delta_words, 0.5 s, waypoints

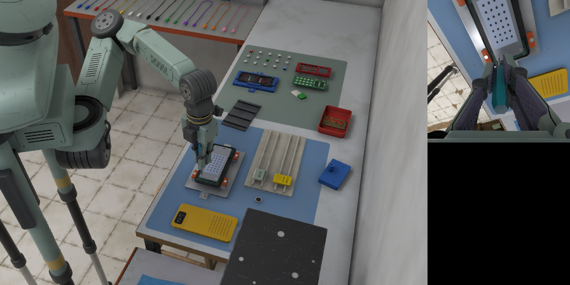R -42 823 807, 0 100 0, 76 0 -65, 12. Base. Camera 926, -1 69 73, 100 1 0

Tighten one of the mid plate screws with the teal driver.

R down 2 tipaway 0 close 12
